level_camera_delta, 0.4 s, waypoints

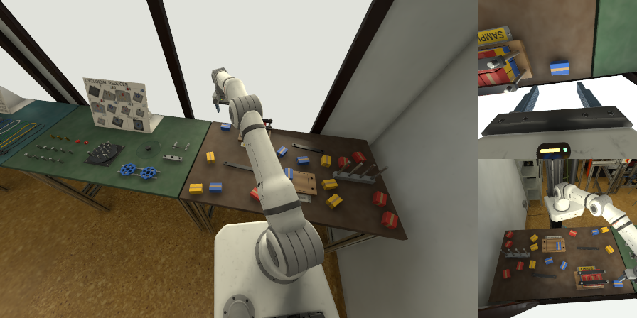R -82 590 817, 4 99 14, -97 1 24, 76. Base. Camera 741, 0 79 61, 100 0 0

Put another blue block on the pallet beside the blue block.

R493610509502500500500 B500500500
